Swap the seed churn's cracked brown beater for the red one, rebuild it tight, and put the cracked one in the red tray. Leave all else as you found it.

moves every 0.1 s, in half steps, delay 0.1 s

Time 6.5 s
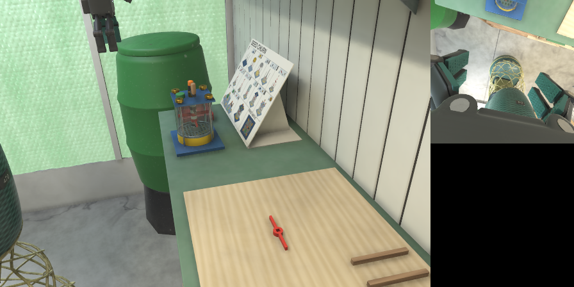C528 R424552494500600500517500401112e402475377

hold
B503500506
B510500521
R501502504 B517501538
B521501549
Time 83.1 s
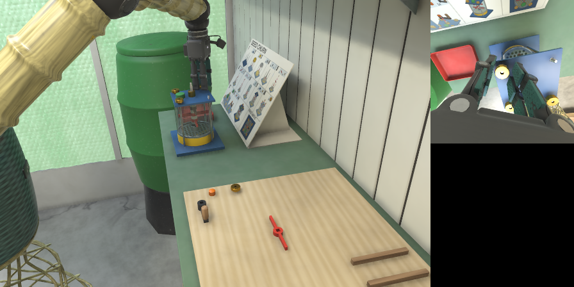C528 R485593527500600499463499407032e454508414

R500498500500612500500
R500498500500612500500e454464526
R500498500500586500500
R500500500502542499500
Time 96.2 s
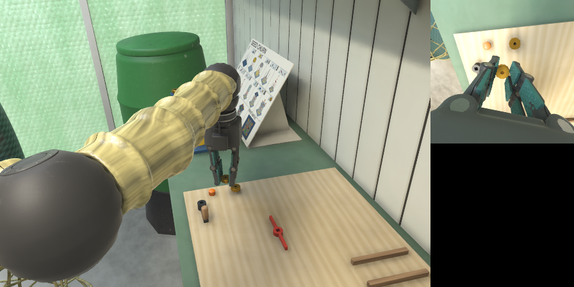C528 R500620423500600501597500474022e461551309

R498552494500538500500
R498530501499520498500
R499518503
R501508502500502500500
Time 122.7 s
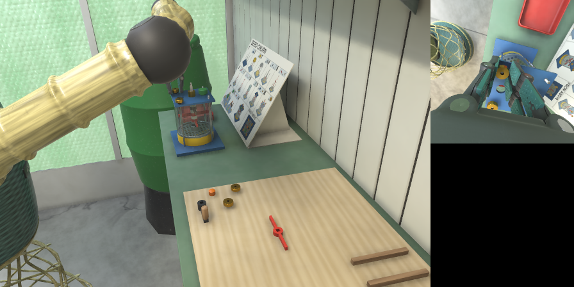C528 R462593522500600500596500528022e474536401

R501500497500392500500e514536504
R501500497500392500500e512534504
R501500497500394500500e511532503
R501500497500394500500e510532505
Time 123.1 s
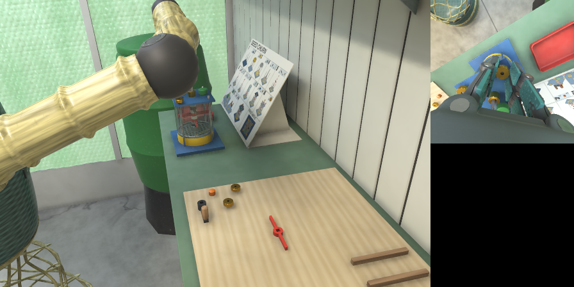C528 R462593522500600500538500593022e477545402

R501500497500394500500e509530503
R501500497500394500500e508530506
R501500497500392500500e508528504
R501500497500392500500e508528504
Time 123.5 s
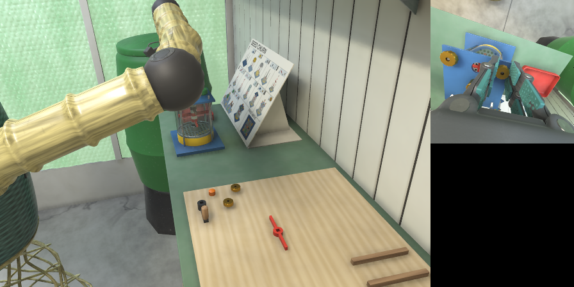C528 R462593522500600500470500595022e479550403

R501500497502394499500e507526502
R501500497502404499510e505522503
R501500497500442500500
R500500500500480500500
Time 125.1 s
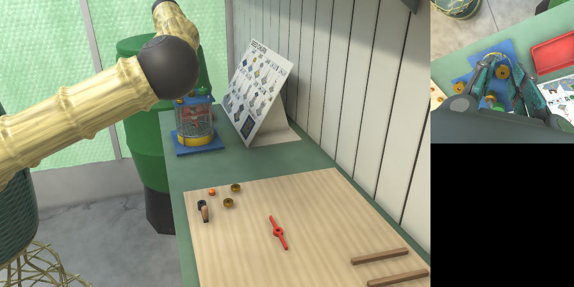C528 R462593522500600500553500585032e477544402

R500502500501608502500e489470497
R498498501500608500500e488470496
R498498501500606500500
R500498500500606500500e484462497
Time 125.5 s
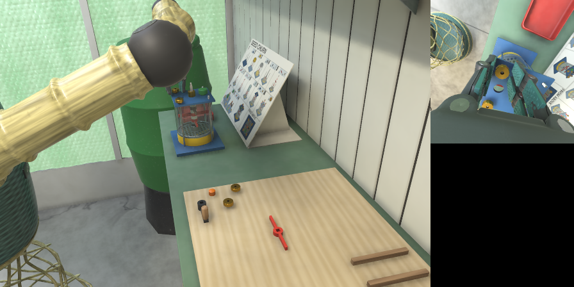C528 R462593521500600500599500511032e473535402

R498498501500606500500
R500500500500606500500e481462500
R498498501500606500500e481464500
R498500501501606502500
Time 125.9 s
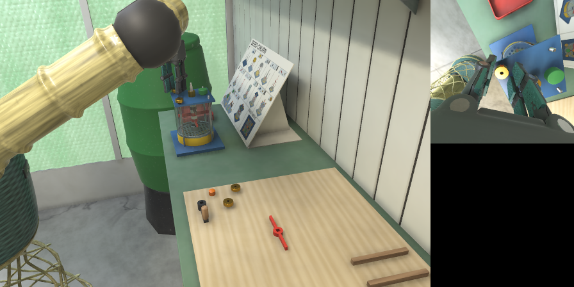C528 R462593521500600500583500445032e470528402

R500498500500608500500e475456500
R500498500500610500500
R500498500500610500500e472456503
R500498500500612500500
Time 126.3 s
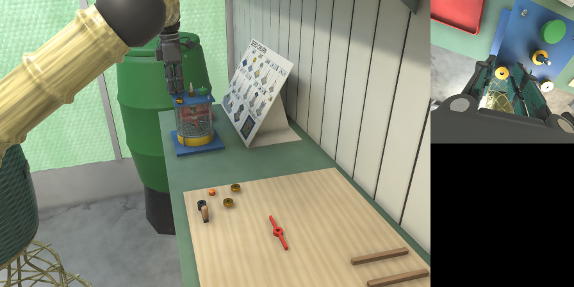C528 R462593521500600500517500401032e465519402

R498500501500612500500e465452508
R498498501500612500500e463452508
R500498500500612500500e459452509
R500498500500612500500
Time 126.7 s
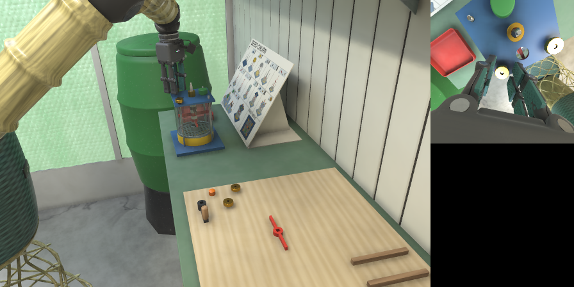C528 R462593521500600500438500421032e457509404

R498500501502598499500e456456514
R498498501502556499500
R500500500500518500500
hold
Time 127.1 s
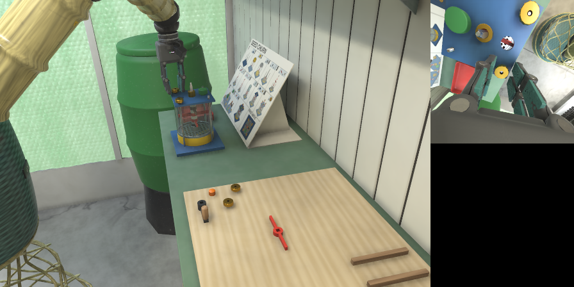C528 R462593521500600500406500467032e449500406

R500500500500498500485
hold
R500500500500500500500
hold
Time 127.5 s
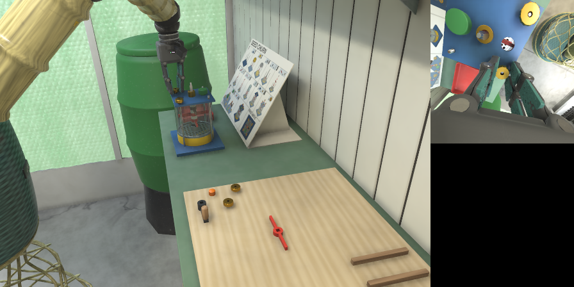C528 R462593521500600500406500467022e449500406

hold
R500500500500500500491
hold
hold
R500500500500454500500e524522490
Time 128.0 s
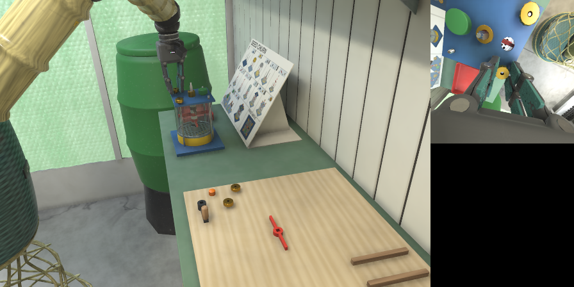C528 R462593521500600500406500467022e449500407

R500500500500406500500e545544483
R500500500500388500500e549552484
R500500500500388500500e547554484
R500500500500388500500
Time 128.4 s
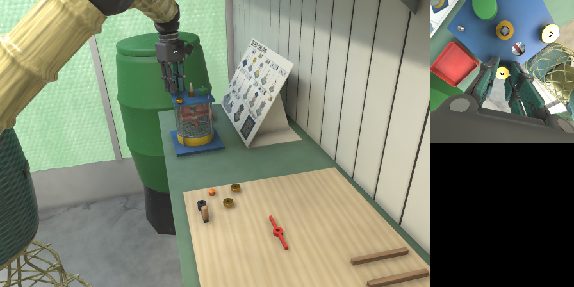C528 R462593522500600500436500423022e456507404

R500500500501388502500e541552489
R500500500501388502500e541558491
R500500500500388500500e535554492
R500500500500390500500
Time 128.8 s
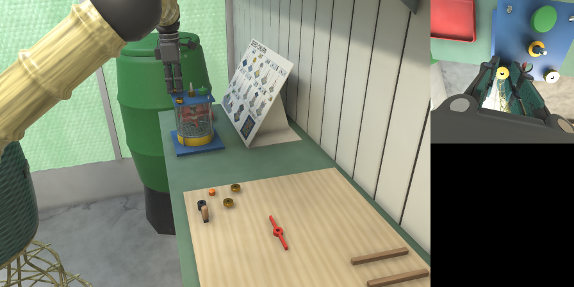C528 R462593522500600500515500401022e464518402

R500500500500392500500e526546496
R499500498500394500500e527548498
R501500497500394500500
R501500497500392500500e521540499
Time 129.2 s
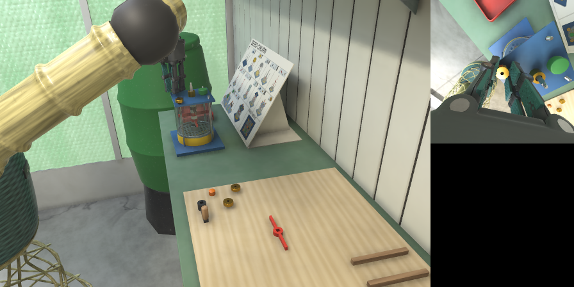C528 R462593522500600500582500443022e470528401

R501500497500392500500e522544501
R501500497500394500500e518540503
R501500497500394500500e515536501
R501500497500394500500e513536502
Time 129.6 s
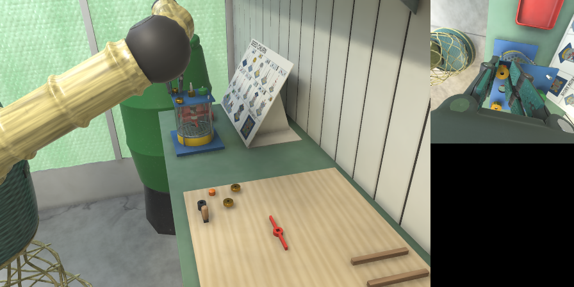C528 R462593522500600500596500528022e475539402

R501500497500394500500e513534500
R501500497500392500500e511534503
R501500497500392500500e511532503
R501500497500394500500e511532501
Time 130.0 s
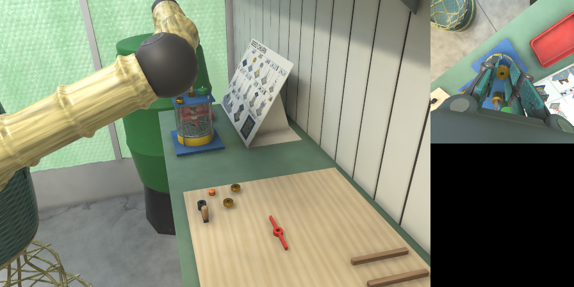C528 R462593522500600500555500583022e477544402

R501500497500394500500e509530503
R501500497500392500500e509530501
R501500497502392499500e508528504
R501500497502394499500e507528502
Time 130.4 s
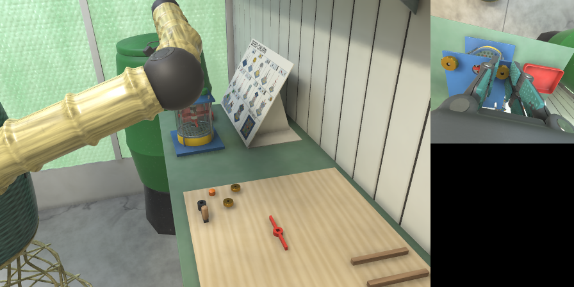C528 R462593522500600500479500598022e479551403

R501500497500394500500e507528502
R501500497500404500510
R501500497500442500500
R501500497500480500500
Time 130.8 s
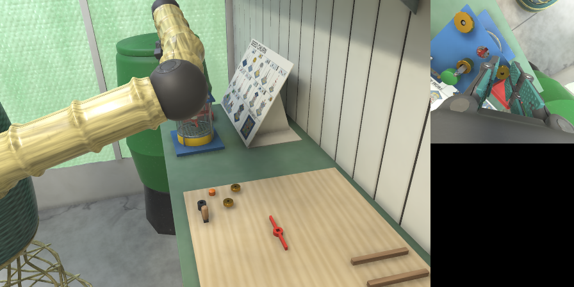C528 R462592522500600500414500551026e480556404

hold
R499500503500510500500e501504502
R499500503500548500500e498494501
R498500501500586500500e496482495
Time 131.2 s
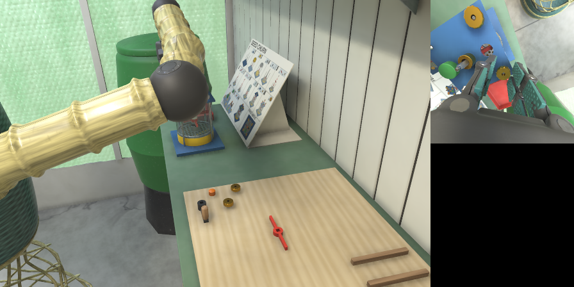C528 R462592521500600500414500551032e480556404

R498498501500604500500e494474496
R498498501500606500500e494474496
R500500500500606500500e492472496
R500500500500606500500e492472494
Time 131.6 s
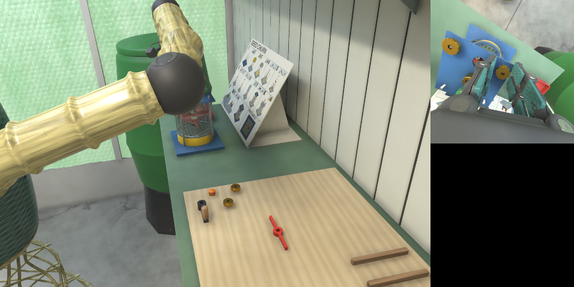C528 R462592522500600500467500594032e479552403

R500498500500606500500e492472494
R500498500500606500500e491470497
R500500500500608500500e490468495
R498500501500608500500e490468495
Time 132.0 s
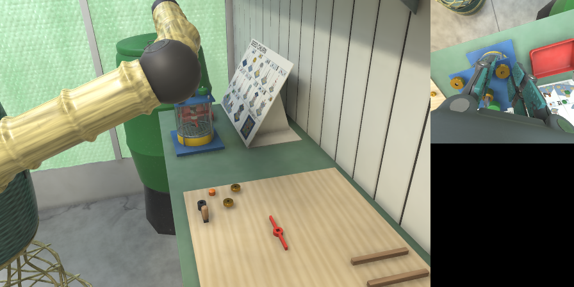C528 R462592522500600500544500590032e477545402

R498498501500606500500
R498500501501606502500e487466498
R500498500500606500500e488470496
R502498499500606500500
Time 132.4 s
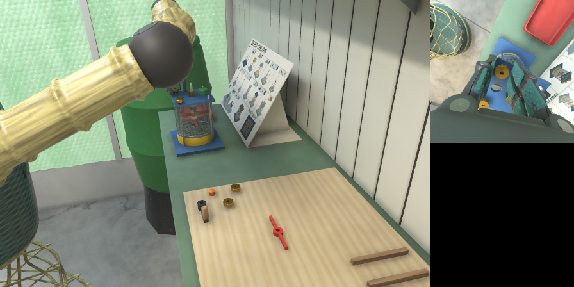C528 R462593522500600500595500531032e475538402

R500498500500606500500e482462497
R498498501500606500500
R498500501501606502500e481462500
R500498500500606500500e481462500
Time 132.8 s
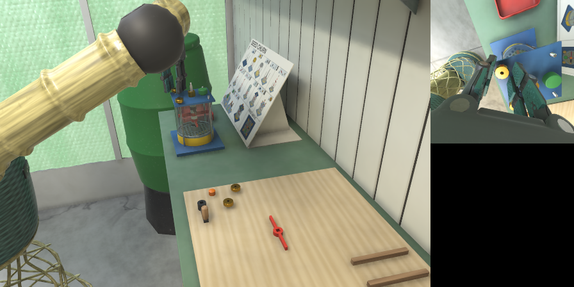C528 R462593521500600500589500454032e471529401

R500500500500606500500
R498500501500608500500e473456502
R498498501500610500500e472456503
R500498500500612500500e470454504
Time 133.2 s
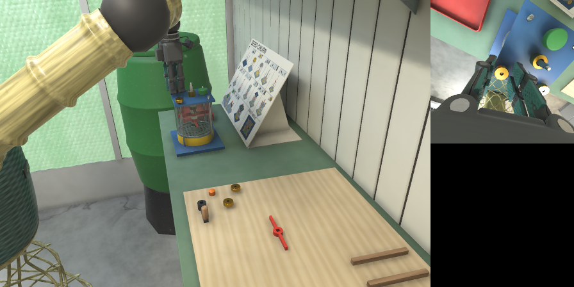C528 R462593522500600500529500404032e466520402

R500498500500612500500
R498500501500612500500e463450508
R498498501500598500485
R500498500500556500500
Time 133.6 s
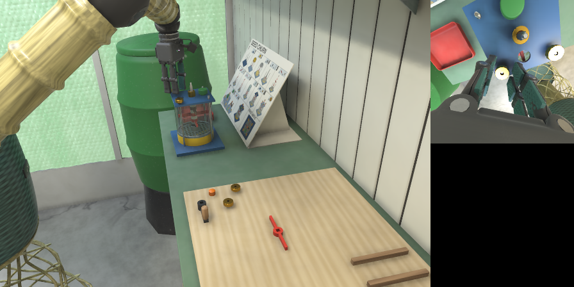C528 R462593522500600500448500414032e458510404

R500498500502518499500
R500500500
R500500500500486500500e511514494
R500500500500444500500
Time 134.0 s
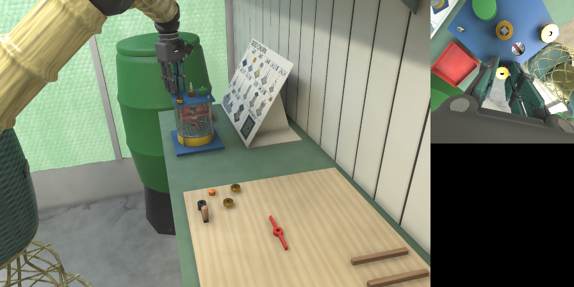C528 R462593521500600500428500430023e455506404

R500500500500408500490e536544488
R500500500500392500500e541552491
R500500500501390502500e541554489
R500500500500390500500e535552492
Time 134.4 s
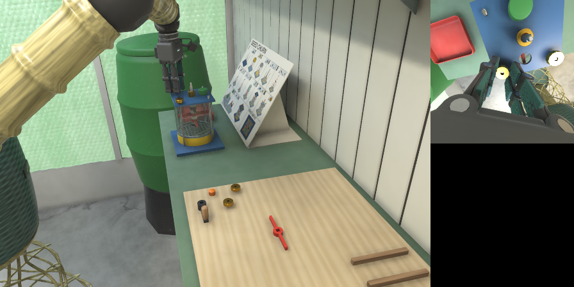C528 R462592522500600500478500403022e461514403

R500500500500390500500
R500500500500390500500e530550496
R499500498500390500500
R501500497500390500500e525546498
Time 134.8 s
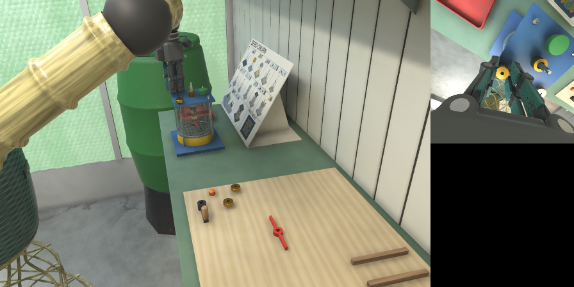C528 R462592522500600500556500417022e468524402

R499500498500390500500
R501500497500394500500e520542502
R501500497500396500500e520542502
R501500497500396500500e518540503
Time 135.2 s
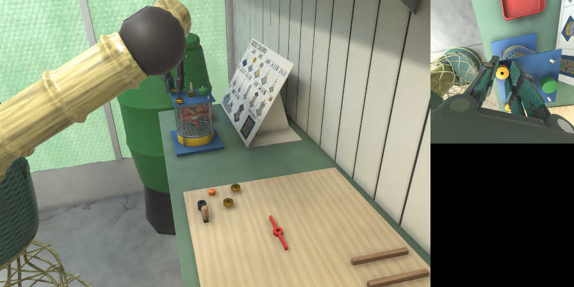C528 R462592522500600500599500484022e473533401

R501500497500394500500e515536501
R501500497500394500500e514536504
R501500497500396500500e512534504
R501500497500396500500e511534503
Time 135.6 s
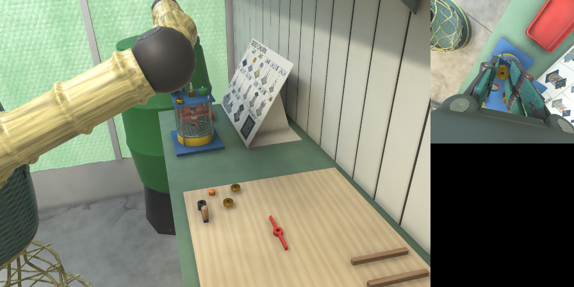C528 R462592522500600500581500558022e476541402

R501500497500396500500
R501500497499396498500e509528501
R501500497499396498500e509532503
R501500497500394500500e508530506
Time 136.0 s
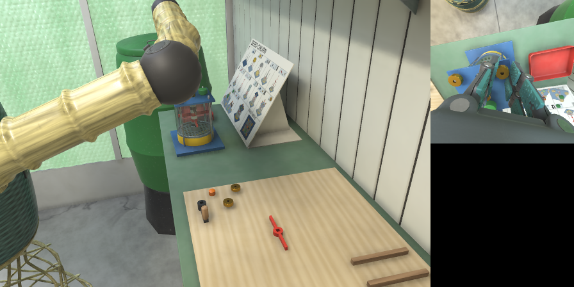C528 R462592522500600500517500599022e478548403

R502498499500394500500e507526502
R502498499500394500500e506524504
R501496497499394498500e506524504
R501498497499416498500
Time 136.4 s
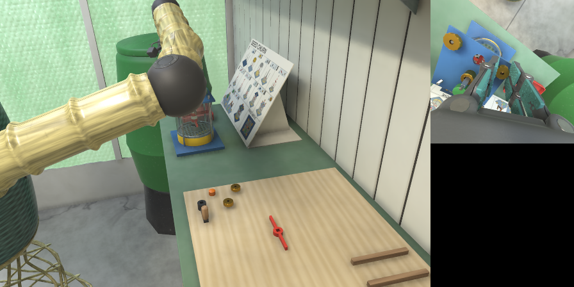C528 R462592522500600500442499581022e480554404

R500498500500458500500
hold
hold
hold
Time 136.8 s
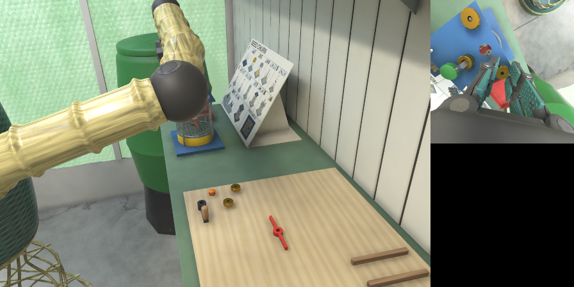C528 R462592522500600501416499554022e480556404

R499482498e493472498
R501462497499502498500e485444494
R505442490499504498500e484440490
R510440478500510500500e483434474
